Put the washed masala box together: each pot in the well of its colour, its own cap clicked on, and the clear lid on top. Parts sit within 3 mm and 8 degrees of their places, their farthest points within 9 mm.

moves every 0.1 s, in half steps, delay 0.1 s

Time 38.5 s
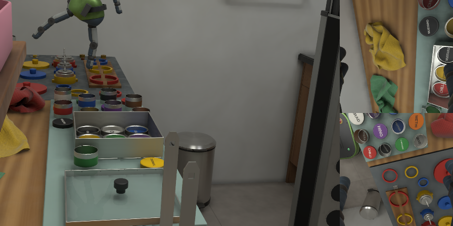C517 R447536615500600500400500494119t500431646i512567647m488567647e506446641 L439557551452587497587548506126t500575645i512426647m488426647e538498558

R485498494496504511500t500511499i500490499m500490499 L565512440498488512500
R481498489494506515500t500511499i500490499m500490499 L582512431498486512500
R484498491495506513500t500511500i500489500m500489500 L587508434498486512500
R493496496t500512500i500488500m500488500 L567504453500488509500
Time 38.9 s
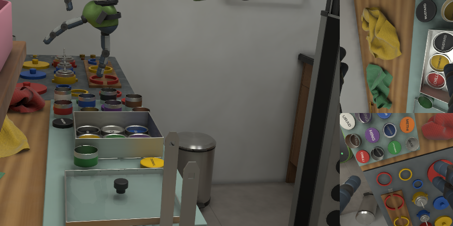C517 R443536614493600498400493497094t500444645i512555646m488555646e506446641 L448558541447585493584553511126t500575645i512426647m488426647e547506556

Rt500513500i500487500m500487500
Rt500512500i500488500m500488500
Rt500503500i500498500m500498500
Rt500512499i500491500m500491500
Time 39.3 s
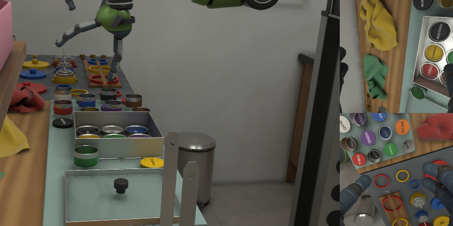C517 R442536613491600497400491498066t500458646i512541647m488541647e506446641 L454559537445583491582556514126t500575645i512426647m488426647e556511554

Rt500501500i500499500m500499500
Rt500511498i500490499m500490499
Rt500499500i500498500m500498500
hold
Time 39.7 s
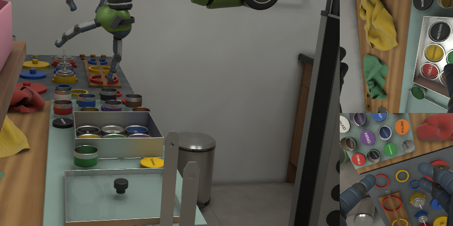C517 R442536613491600497400491498051t500466644i512535646m488535646e506445641 L454559537445583491582556514126t500575645i512426647m488426647e556511554

L505496503
hold
Ri500501500m500501500
hold
hold
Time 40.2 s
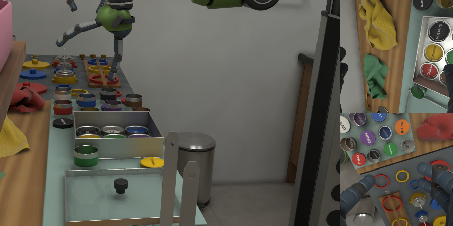C517 R442536613491600497400491498056t500463645i512536647m488536647e506446641 L455559537445583491582556514126t500575645i512426647m488426647e557511554

hold
R508500502
R506510501501506503500
R506526497500514504500
R507540492501522507500
R510556490501530507500e523588504
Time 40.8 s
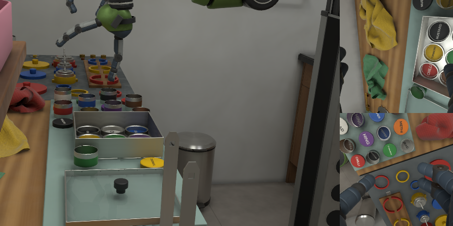C517 R442540612489599498401489504056t500463645i512536647m488536647e506449641 L455559537445583491582556514126t500575645i512426647m488426647e557511554

R516568488501538507500e535610508
R525580488499544506500e546626512
R536586488499550506500
R547590489497556505500
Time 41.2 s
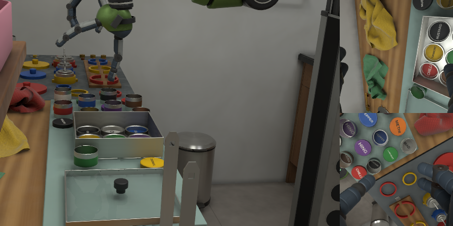C517 R443550610486599501404486523056t500463645i512536647m488536647e511462642 L455559537445583491582556514126t500575645i512426647m488426647e557511554

R560588490496558503500
R571584491496560500500
R583578491493560496500
R591570493492560493500
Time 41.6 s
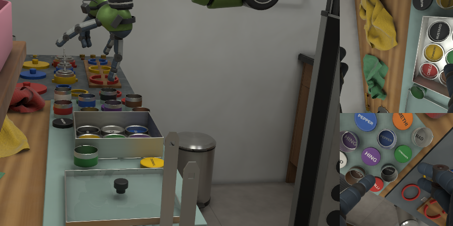C517 R454567608486599505419486556056t500463645i512536647m488536647e526488646 L455559537445583491582556514126t500575645i512426647m488426647e557511554

R597560494491556491500
R598548497491552488500
R595538498491546488500
R585528499491538488500
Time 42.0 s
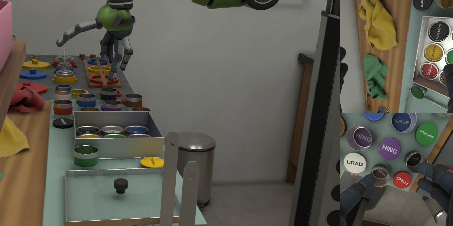C517 R469576607493600503439493579056t500462645i512536647m488536647e541503651 L455559537445583491582556514126t500575645i512426647m488426647e556511554

R573520499492530489500
R557512500494524490500
R538508501
R522504501497508496500
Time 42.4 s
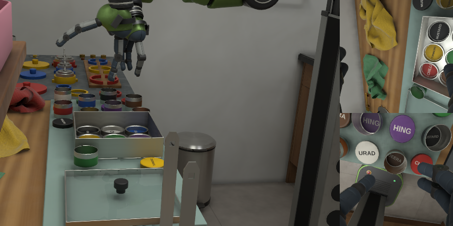C517 R479578606499600501450499587056t500462645i512536647m488536647e549509654 L455559537445583491582556514126t500575645i512426647m488426647e556511554

hold
hold
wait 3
R504496502
hold
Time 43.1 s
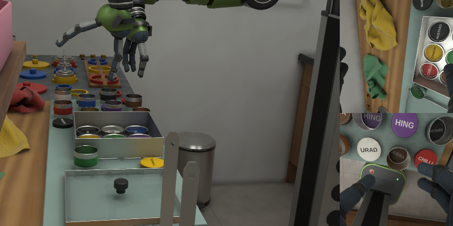C517 R481579606500600500452500588056t500462645i512536647m488536647e552510655 L455559537445583491582556514126t500575645i512426647m488426647e556511554

R504496502
hold
hold
R503502504500502500500 L524500490499498502500
R503506504 L547504478498494504500
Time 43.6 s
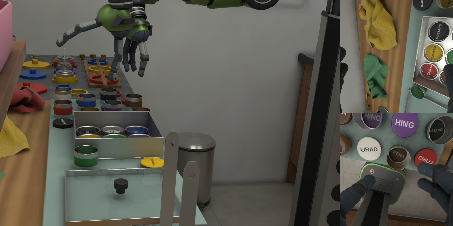C517 R481579606500600500452500588056t500462645i512536647m488536647e552510655 L455559537445583491582556514126t500575645i512426647m488426647e557511554

R503512504500504500500 L581506465497490505500
R504514502500506500500 L606504456498486508500
R504516502500508500500 L625500455498484508500
R501518503500510500500 L634496455497482510500
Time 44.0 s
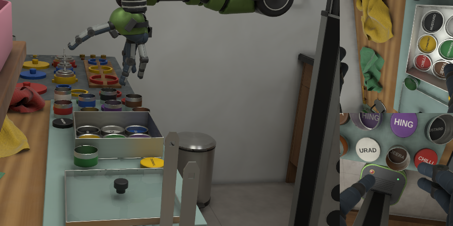C517 R481581606500600500455500589056t500462645i512536647m488536647e552510655 L467560531443581487579559518126t500575645i512426647m488426647e572517555

R501522503500510500500 L638488462495482509500
R500524504500510500500 L638482469496482507500
R500526504500510500500 L638474478496482507500
R500526504502512501500 L638466485496482507500
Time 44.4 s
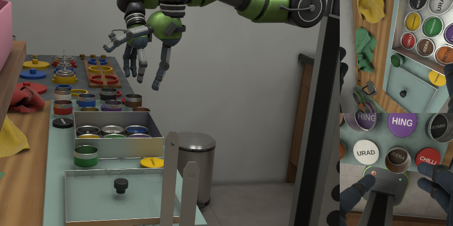C517 R481584607501600500460500591056t500462645i512536647m488536647e552510655 L489558524441578480574563525126t500575645i512426647m488426647e592521559

R501524503502512501500 L637460491496482507500
R503520504500510500500 L634452496496482507500
R504518502500508500500 L632446502496484507500
R501516503500506500500 L624444507496484507500
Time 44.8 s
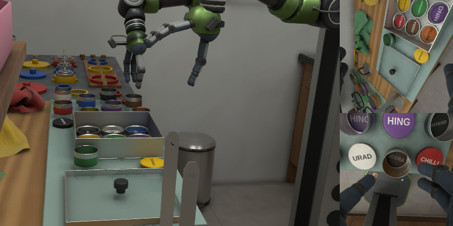C517 R481588607501600501465500594056t500462645i512536647m488536647e552510655 L511551522440575473568566531126t500575645i512426647m488426647e611520567

R501514503500506500500 L604448510496486507500
R501512503 L579458509497490505500
L547474505
L524486502
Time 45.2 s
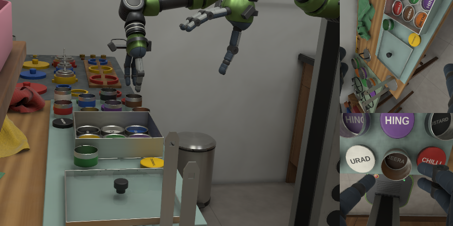C517 R481591607501600501468500595056t500462645i512536647m488536647e551510655 L526544523439572467564569534126t500575645i512426647m488426647e621518574

hold
hold
hold
hold
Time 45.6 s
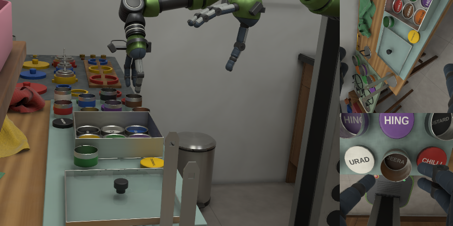C517 R480591607501600501468500595056t500462645i512536647m488536647e551510655 L529543523439572467563569535126t500575645i512426647m488426647e623517576

hold
hold
L501500503
hold
hold
L502500501
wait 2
R502520501499502502500
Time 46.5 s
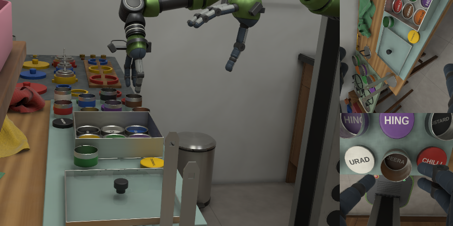C517 R481591607501600501468500595056t500462645i512536647m488536647e551510655 L529543523439572467563569535126t500575645i512426647m488426647e623517576

R503538499
R501548498
R501544498499500502500
R502530501
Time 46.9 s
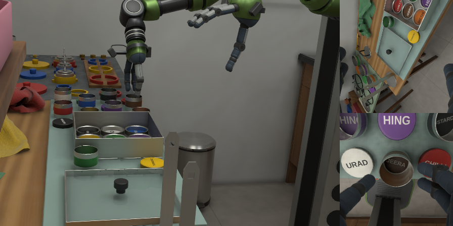C517 R481597607500600500469500595056t500462645i512536647m488536647e549508654 L529543523439572467563569535126t500575645i512426647m488426647e623517576

hold
hold
hold
hold
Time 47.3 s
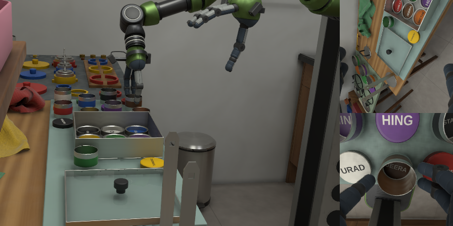C517 R480600607500600500469500595056t500462645i512536647m488536647e548508654 L529543523439572467563569535126t500575645i512426647m488426647e623517576

Rt500505500i500495500m500495500
hold
Rt500505500i500495500m500495500
Rt500505500i500495500m500495500
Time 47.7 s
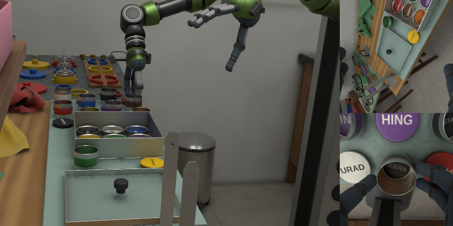C517 R480600607500600500469500595048t500467645i512532647m488532647e548508654 L529543523439572467563569535126t500575645i512426647m488426647e623517576

Rt500505500i500495500m500495500
Rt500501500i500499500m500499500
Rt500505499i500497499m500497499
Rt500509498i500494498m500493498
Rt500511497i500492498m500491498
hold
R508492498500496500500t500511498i500491499
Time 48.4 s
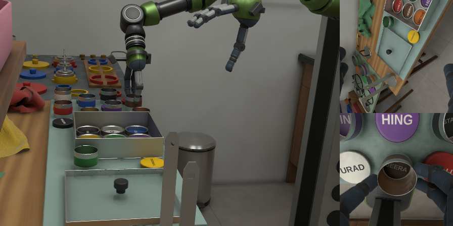C517 R480600607500600500469500595044t500469645i512530646m488531646e548508654 L529543523439572467563569535126t500575645i512426647m488426647e623517576

R521480491500486500500m500491498
R536466484500476500500
R549454477500464500500
R557448475500458500500
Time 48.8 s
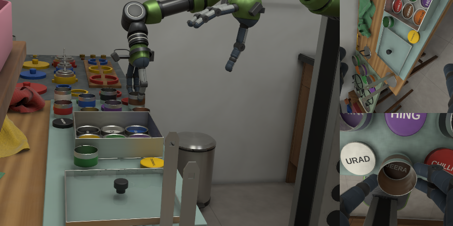C517 R484597605500600500461500592044t500469645i512530647m488531646e550509654 L529543523439572467563569535126t500575645i512426647m488426647e623517576

R560446474500454500500
R562446475500452500500
R560444474500450500500
R559448475501454498500
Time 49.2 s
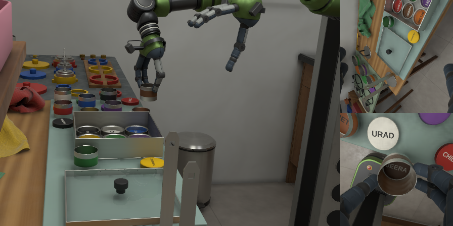C517 R494587600499600500436500577044t500469645i512530647m488531646e558513654 L529543523439572467563569535126t500575645i512426647m488426647e623517576

R551454478501462498500
R538466485501474498500
R524480490
R511490497
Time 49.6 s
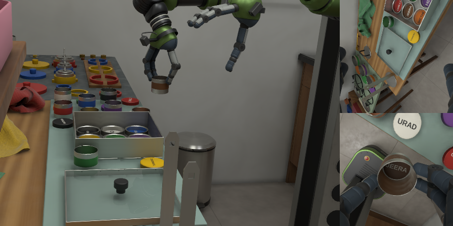C517 R501581597500600500424500565044t500469645i512530647m488531646e561514653 L529543523439572467563569535126t500575645i512426647m488426647e623517576

hold
hold
hold
B501502501
B506510504
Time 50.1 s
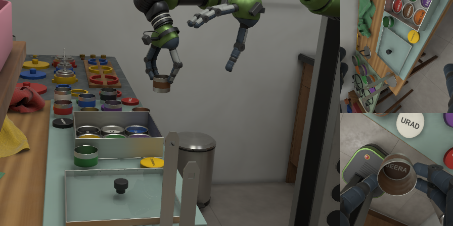C517 R501581597500600500423500564044t500469645i512530647m488531646e561514652 L529543523439572467563569535126t500575645i512426647m488426647e623517575

B512520507
L498502495500498500500 B519531511
B524540514
B528548517
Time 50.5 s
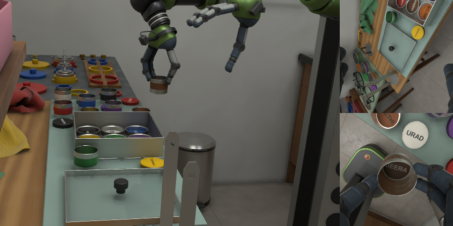C517 R497580585500600500422500562044t500469645i512530647m488531646e553514638 L527542512440572464562570536126t500575645i512426647m488426647e618517563

B530553519
B532555520
B532555520
B531554520
